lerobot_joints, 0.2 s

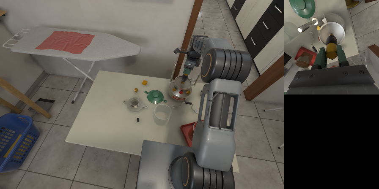R joints 1 46 73 0 61 -73, 622 -11 232, 0 0 -100, 95 -31 0, 31. Torso joints 576. Base. Camera 11 177 812, 56 8 -83, 15 -99 0
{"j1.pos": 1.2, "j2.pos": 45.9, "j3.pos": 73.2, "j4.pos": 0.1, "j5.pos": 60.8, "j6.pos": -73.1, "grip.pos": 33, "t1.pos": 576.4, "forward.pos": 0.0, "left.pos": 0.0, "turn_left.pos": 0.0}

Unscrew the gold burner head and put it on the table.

{"j1.pos": 1.2, "j2.pos": 45.6, "j3.pos": 73.5, "j4.pos": 0.0, "j5.pos": 60.9, "j6.pos": -102.3, "grip.pos": 0, "t1.pos": 576.6, "forward.pos": 0.0, "left.pos": 0.0, "turn_left.pos": 0.0}
